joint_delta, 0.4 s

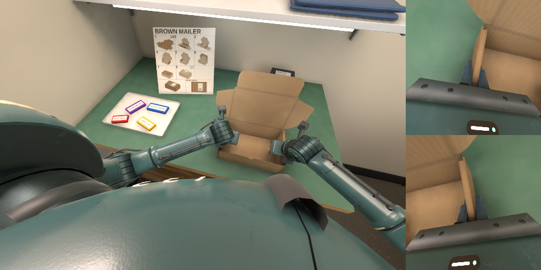R joints 40 30 -66 95 24 -68 52, 519 -106 21, 51 9 -85, 16 -99 0, 12. L joints 22 19 -47 101 1 -84 56, 488 115 27, 55 9 -83, 15 -99 -1, 9. Torso joints 449. Base. Head 24 53. Camera 93 30 568, 55 24 -80, 41 -91 0

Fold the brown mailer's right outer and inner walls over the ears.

R491501496497479515508488 L499500499502498499501513 T499 B500500500
